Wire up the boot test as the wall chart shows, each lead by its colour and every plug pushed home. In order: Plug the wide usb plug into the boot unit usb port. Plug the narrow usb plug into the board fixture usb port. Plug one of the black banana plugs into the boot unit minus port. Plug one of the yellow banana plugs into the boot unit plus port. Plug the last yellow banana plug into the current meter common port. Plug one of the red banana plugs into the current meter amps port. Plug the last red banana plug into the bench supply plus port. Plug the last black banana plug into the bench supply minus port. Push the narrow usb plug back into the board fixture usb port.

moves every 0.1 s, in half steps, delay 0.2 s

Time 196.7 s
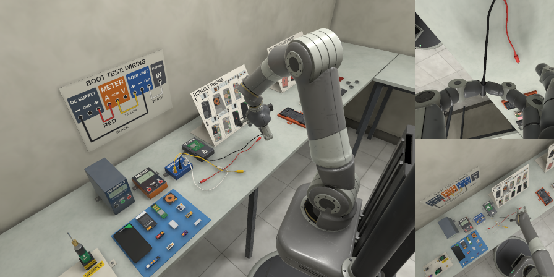C540 R549687488528595515478491597004t500483658i530595676m500510661r470600674e552565400

R448502569499534506500r500498501
R448518569499534506500
R457544563499534504500
R470570551499532504500
R487588534499524506500
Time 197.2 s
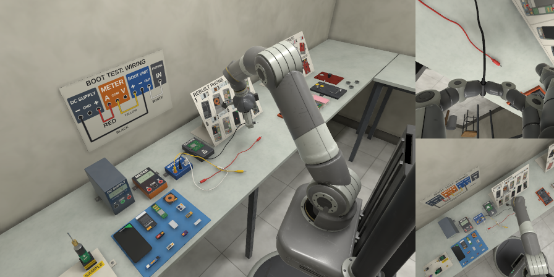C540 R535690507528596503512493599004t500483658i530595676m500510661r470597676e536580419

R504596519499518504500
R509588508502512502500
R507576503502506502500
R506558501
R504544501
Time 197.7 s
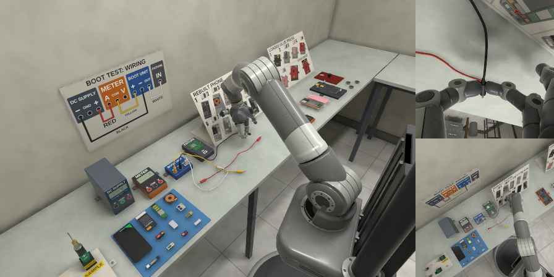C540 R534714513526597497528495596004t500483658i530595676m500510661r470597676e530595432

R500532498
R498522498t500516490i500498501m500475483r500498500
R500516498t500515491m500477485
R500516500t500512493i500497502m500481488r500499500
Rt500504498i500499501m500493497r500502500
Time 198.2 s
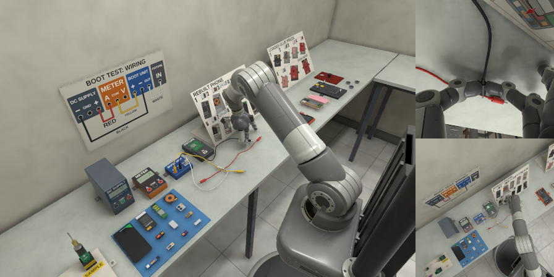C540 R535722513525597500529492596003t500483658i530597675m500510661r470595676e529597433

Rt500499500i500499500m500501500
Rt500497500m500502500
Rt500496500m500504500
Rt500495500m500505500
Rt500493500i500509496m500511499r500513492
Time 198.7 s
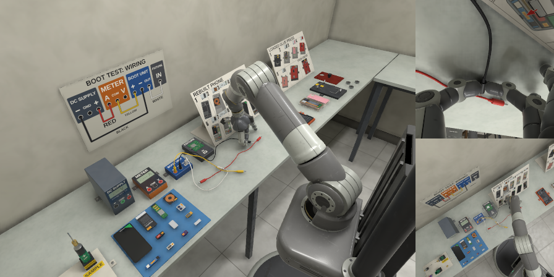C540 R534722513525597501529492595007t500481658i530600673m500512661r470597676e529597433

Rt500496500i500517491m500508499r500515491
Ri500518489r500522486
Ri500517488
Ri500513489r500512490
Ri500507494r500507494
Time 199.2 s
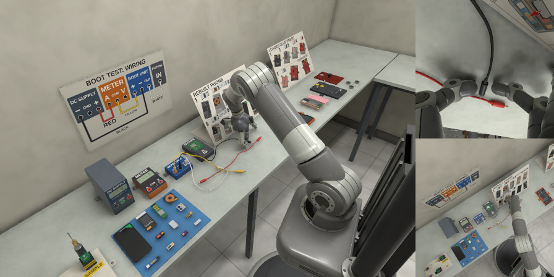C540 R534723513525597499528494596022t500476658i530618662m500521661r470617663e529598434

Ri500502499r500505496
R500494498t500501500
R500484498
R500472500
R500464500
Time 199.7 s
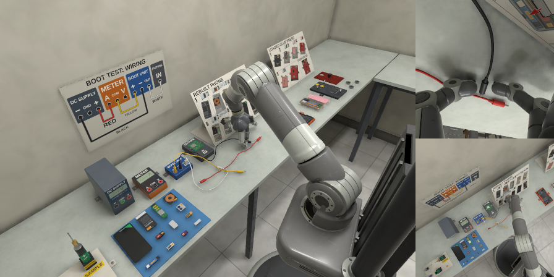C540 R535722513525597498528495596021t500476658i530624657m500521661r470625657e529598434

R500460500
R500462500500500500500
R500472500
R500482500
R500492500
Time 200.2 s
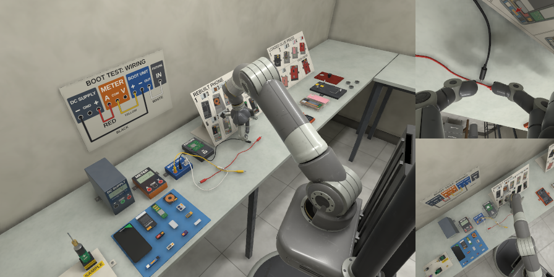C540 R535712513525597498528494596021t500477658i530624658m500521661r470625657e531593431

R500496500
hold
hold
R500492500
R497482495
R489480473500496500500
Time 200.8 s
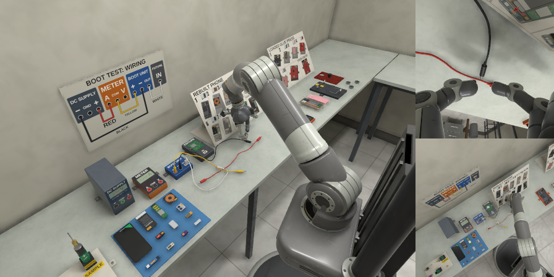C540 R535711513525597498528495596021t500477658i530624658m500521661r470625657e531592430

R482486446500490500500
R475492420498482500500
R472494403498478498500
R471496397499474496500
R471496397499474496500
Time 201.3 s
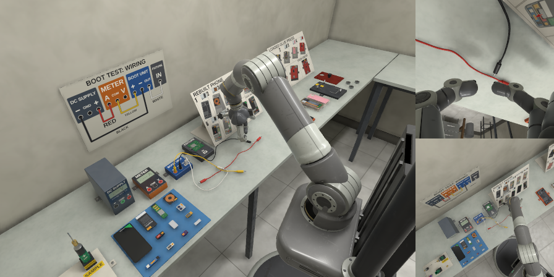C540 R530707499525597500518495598021t500477658i530624658m500521661r470625657e532582417

R473494397499476496500
R475494397499480494500
R476498404502488490500
R478506414504496489500
R484520444502500492500
